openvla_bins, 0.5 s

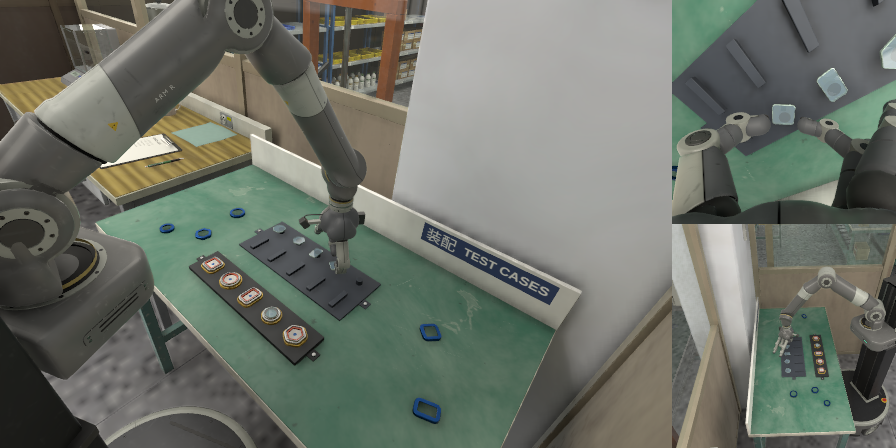R 0 99 977, -6 81 58, -21 -58 79, 33, tips 0 -29 158, 30 125 157, 0 27 160, -30 122 160. Base. Camera 685, 6 -81 -58

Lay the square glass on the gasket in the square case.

127 138 135 128 128 128 55 128 128 128 128 128 128 128 128 128 128 128 128 128 128 128
